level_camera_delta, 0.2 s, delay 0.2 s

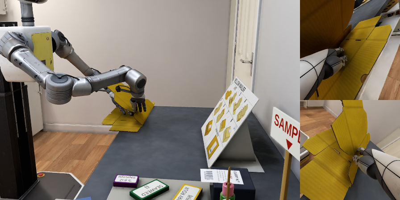R -73 473 1413, -1 99 -11, 8 11 99, 40, tips 31 105 101, 27 158 101, 5 165 110, -19 156 105. L -178 532 1642, 5 100 -3, -79 6 61, 39, tips 30 -104 101, 29 -155 105, 5 -165 111, -19 -156 105. Base. Camera 1275, 0 26 97, 100 1 0

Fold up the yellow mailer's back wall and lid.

R500503499498498500497t500500501i507493508m499501500r500500500 L500510503505499507484t500501501i500500500m497514514r500500500 B500500500
